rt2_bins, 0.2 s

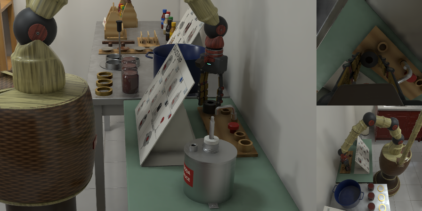R 594 238 856, -1 0 -100, 79 -61 0, 54. Camera 462 -1364 1510, -4 92 -39, 100 4 1

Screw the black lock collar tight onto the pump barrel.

0 127 118 152 128 128 128 157
